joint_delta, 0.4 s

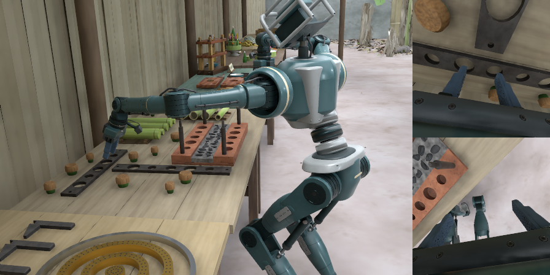R joints 120 56 -96 120 -66 97 -115, 358 -213 969, 0 0 -100, 0 -100 0, 110. L joints 91 63 -99 67 -99 64 -143, 573 538 806, 32 18 -93, -50 87 0, 53. Torso joints 263. Base. Camera -807 1448 1350, 65 -70 -30, -74 -67 -5

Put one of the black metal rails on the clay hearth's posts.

R500500500500500500500500 L464424513344539468417500 B500500500
